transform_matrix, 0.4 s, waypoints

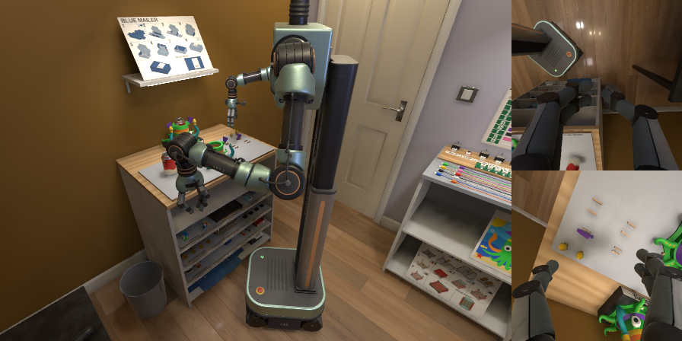R 365 -537 1013, 0 0 -100, 12 99 0, 114, tips 0 -66 146, 12 65 147, -12 65 147. L 371 335 1044, -4 -2 -100, 74 67 -4, 13, tips 0 16 145, 12 -15 147, -12 -15 147. Base. Camera 126 990 1625, 5 -84 -54, -100 -7 1
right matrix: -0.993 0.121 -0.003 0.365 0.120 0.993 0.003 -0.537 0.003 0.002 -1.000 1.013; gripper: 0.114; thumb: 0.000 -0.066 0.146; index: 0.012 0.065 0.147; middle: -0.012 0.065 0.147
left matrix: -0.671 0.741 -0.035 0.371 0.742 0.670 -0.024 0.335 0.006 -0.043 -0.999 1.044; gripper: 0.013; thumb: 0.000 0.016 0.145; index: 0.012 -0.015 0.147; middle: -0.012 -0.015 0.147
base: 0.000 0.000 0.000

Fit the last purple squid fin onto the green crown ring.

right matrix: -0.719 0.695 -0.001 0.355 0.695 0.719 -0.001 -0.546 0.000 -0.001 -1.000 0.991; gripper: 0.088; thumb: 0.000 -0.055 0.146; index: 0.012 0.048 0.147; middle: -0.012 0.048 0.147
left matrix: -0.670 0.741 -0.035 0.371 0.742 0.670 -0.024 0.335 0.006 -0.042 -0.999 1.045; middle: -0.012 -0.014 0.147
base: 0.000 0.000 0.001
